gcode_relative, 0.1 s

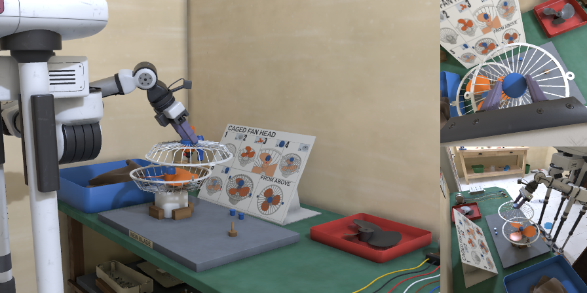R 671 172 286, 58 -9 -81, -15 -99 0, 50. Base. Camera -232 -1105 530, 61 77 -17, 78 -62 0

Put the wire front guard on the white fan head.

G91 G1 X-0.6 Y23.6 Z0.9 A0.2 B-0.3 C1.3 S39.7
